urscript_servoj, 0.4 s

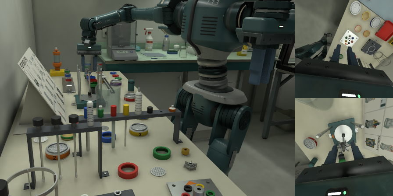R joints 81 86 -93 109 -95 79 -51, 372 -437 180, 2 0 -100, 96 -27 2, 43. L joints 100 84 -83 112 -83 105 -65, 361 419 332, 0 1 -100, 100 -6 0, 22. Torso joints 495. Base. Camera 864 693 449, -57 -76 -32, -81 59 5
servoj([1.4176, 1.4988, -1.6153, 1.8982, -1.6503, 1.3721, -0.8862]) # right
rq_move(156) # right
servoj([1.7393, 1.4704, -1.4524, 1.9504, -1.4560, 1.8388, -1.1329]) # left
rq_move(205) # left
set_torso([0.495])
set_base([0.000, 0.000, 0.0000])

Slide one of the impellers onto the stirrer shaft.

servoj([1.3737, 1.4796, -1.6467, 1.8720, -1.6701, 1.3129, -0.8880]) # right
rq_move(179) # right
servoj([1.7408, 1.4621, -1.4518, 1.9466, -1.4554, 1.8427, -1.1282]) # left
set_base([0.000, 0.000, 0.0001])
